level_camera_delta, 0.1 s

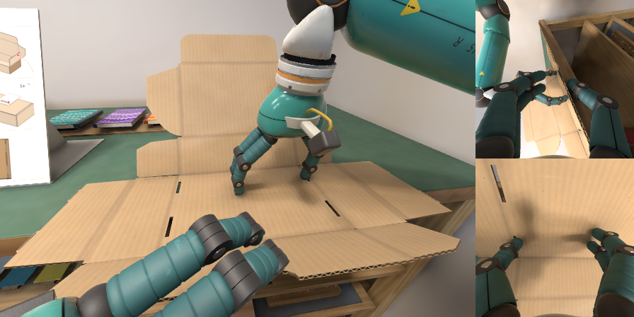R 61 179 250, -8 98 16, -96 -3 -26, 105, tips 0 -60 145, 12 64 145, -12 60 147. L 6 142 79, 73 26 64, -33 94 0, 33, tips 0 29 147, 12 -22 147, -12 -22 147. Base. Head -9 30. Camera 1050, 0 50 87, 100 0 0

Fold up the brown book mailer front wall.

R502507498500500497499t500499500i500496502m500500499 L496485513507510514483t500491498i500500500m500500500 B500500500 E501499
